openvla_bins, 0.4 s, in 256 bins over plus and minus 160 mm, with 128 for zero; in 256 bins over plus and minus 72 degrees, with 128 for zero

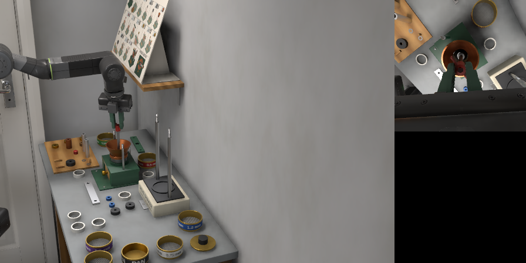R -289 -24 1894, 0 83 56, 99 8 -12, 18. Base. Camera 989, 2 -91 -42

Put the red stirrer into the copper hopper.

128 133 130 128 128 128 0 128 128 128
